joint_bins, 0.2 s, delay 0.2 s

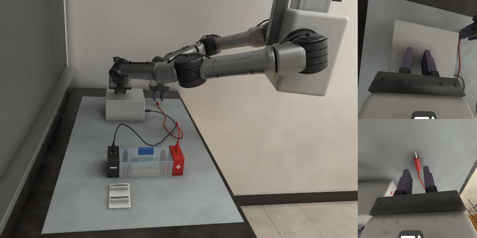R joints 65 43 -85 90 67 -80 122, 547 -265 44, 3 -8 -100, -96 -29 0, 28. L joints 73 -5 -84 29 114 -49 121, 704 -104 122, 17 -69 -70, -97 -24 0, 24. Torso joints 465. Base. Camera 392 1192 573, 2 -92 -40, -99 -7 10

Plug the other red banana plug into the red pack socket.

123 124 126 122 124 132 126 57 128 128 128 128 128 128 128 65 128 128 128 128
